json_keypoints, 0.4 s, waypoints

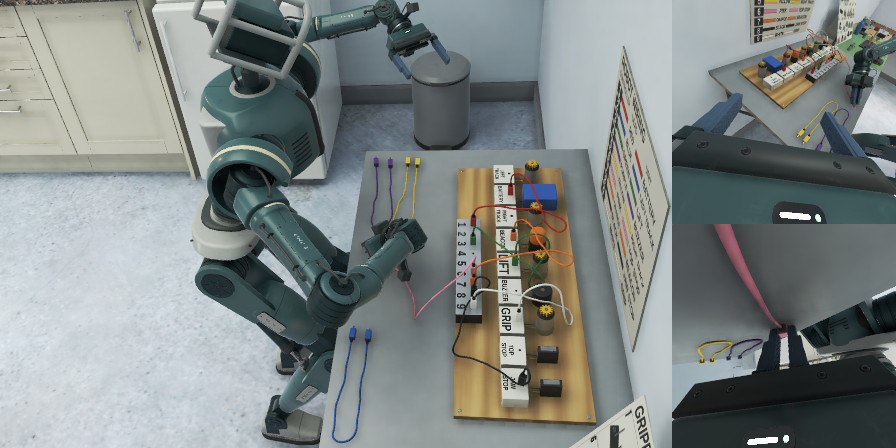R 266 -82 17, -49 56 -67, -75 -66 0, 12. L 391 377 225, 53 -76 -39, -82 -57 0, 110. Base. Camera 474 -1379 1293, -16 72 -67, 99 12 -11
{"right": {"points": [325.1, -149.2, 97.4, 277.8, -71.8, 17.3, 253.8, -93.0, 17.3]}, "left": {"points": [327.7, 467.4, 271.8, 337.5, 339.4, 225.2, 444.1, 413.9, 224.6]}, "base": [0.0, 0.0, 0.000]}

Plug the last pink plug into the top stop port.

{"right": {"points": [338.0, -156.3, 179.8, 296.1, -93.9, 85.7, 281.9, -108.2, 84.7]}, "left": {"points": [327.9, 467.5, 271.4, 337.6, 339.6, 224.8, 444.2, 414.0, 224.2]}}
